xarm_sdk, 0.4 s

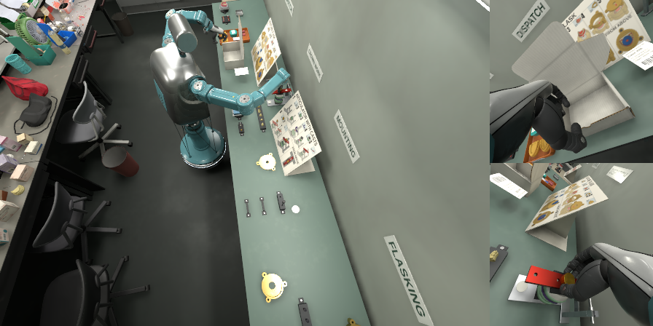R 585 -377 134, -1 -1 -100, 75 67 -2, 19, tips 14 30 124, 24 63 125, 6 64 125. L 461 238 173, 1 -1 -100, -99 17 -1, 24, tips 16 -20 106, 16 -74 107, 6 -43 74. Base. Camera -143 -1184 1168, 20 39 -90, 85 -52 -3
right.set_servo_cartesian([584.8, -376.7, 133.6, -179.1, -0.2, 131.8])
right.set_gripper_position(166)
right.move_thumb(14.4, 29.9, 124.1)
right.move_index(23.7, 63.0, 125.2)
right.move_middle(6.1, 64.3, 125.1)
left.set_servo_cartesian([461.5, 237.7, 172.9, -179.5, -0.2, -99.8])
left.set_gripper_position(211)
left.move_thumb(16.4, -19.9, 106.0)
left.move_index(16.4, -74.2, 107.4)
left.move_middle(6.4, -43.4, 73.9)
base.move(0.0, 0.0, 0.0)

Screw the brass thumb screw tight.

right.set_servo_cartesian([584.0, -376.2, 133.4, -179.3, 0.0, 88.6])
right.set_gripper_position(34)
right.move_thumb(17.3, 47.6, 118.3)
right.move_index(22.8, 54.0, 122.7)
right.move_middle(5.7, 54.9, 121.4)
left.set_servo_cartesian([461.8, 237.8, 172.6, -179.5, -0.2, -99.7])
left.set_gripper_position(213)
left.move_thumb(16.5, -20.0, 106.0)
left.move_index(16.5, -74.5, 107.4)
left.move_middle(6.4, -43.4, 74.0)
base.move(-0.1, -0.2, 0.0)
